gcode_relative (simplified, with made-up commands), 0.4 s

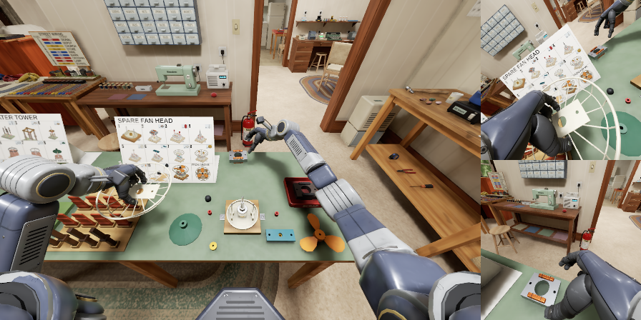R 722 -41 106, -3 57 -82, 100 6 1, 82, tips 15 -2 124, 23 95 126, 6 95 125, -10 40 66, -21 39 60. L 378 312 195, 0 -6 -100, -100 0 0, 33, tips 15 -14 124, 16 -79 125, 6 -45 63, -10 -42 56, -22 -42 51. Base. Head 0 45. Camera 96 2 610, 71 0 -70, 0 -100 0

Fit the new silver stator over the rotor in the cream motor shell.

T1 G91 G1 X2.3 Y-0.1 Z-2.0 A0.0 B0.0 C0.0 S82.5
T2 G91 G1 X2.4 Y-0.1 Z-0.8 A0.0 B0.0 C0.0 S17.9
